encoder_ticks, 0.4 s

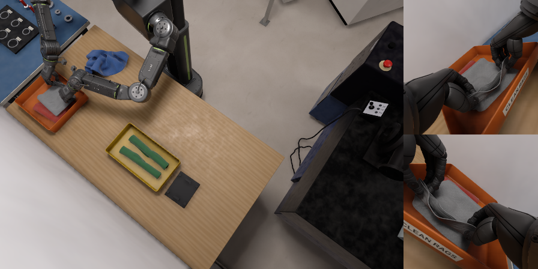R joints 104 38 -125 97 53 -38 79, 612 -143 861, 7 10 -99, 99 12 9, 3, tips 12 34 103, 18 49 105, 3 50 105, -11 50 103, -24 52 93. L joints 68 23 -73 90 44 -59 57, 603 -23 876, 3 -26 -96, -96 26 -10, 5, tips 14 -31 103, 17 -48 105, 3 -48 105, -11 -49 103, -23 -64 92. Torso joints 652. Base. Camera 509 888 2095, -20 -20 -96, -71 70 0
3227,2476,630,3150,2647,1619,2951,3,12,34,103,18,49,105,3,50,105,-11,50,103,-24,52,93,2818,2310,1216,3069,2547,1374,2696,5,14,-31,103,17,-48,105,3,-48,105,-11,-49,103,-23,-64,92,652,0,0,2048

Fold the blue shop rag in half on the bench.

3228,2473,630,3144,2654,1621,2945,25,12,20,104,17,59,105,4,58,105,-10,58,102,-23,60,91,2821,2311,1218,3068,2551,1373,2693,25,13,-20,104,18,-57,106,3,-58,105,-11,-58,102,-23,-59,92,652,0,0,2048
